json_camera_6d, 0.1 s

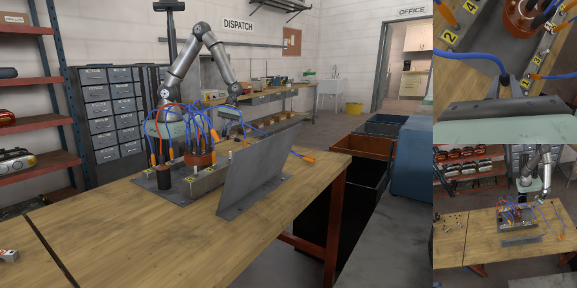R 41 -58 1257, -24 97 -6, -97 -24 6, 21. Base. Camera 444, -5 -96 -29
{"arm": {"position": [0.041, -0.058, 1.257], "rotation": [-0.046, -0.077, -0.996, -0.970, -0.235, 0.063], "gripper": 0.021}, "base": [0.000, 0.000, 0.000]}

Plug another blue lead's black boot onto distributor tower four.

{"arm": {"position": [0.029, -0.046, 1.224], "rotation": [-0.090, -0.232, -0.969, -0.964, -0.226, 0.143], "gripper": 0.000}, "base": [0.000, 0.000, 0.000]}
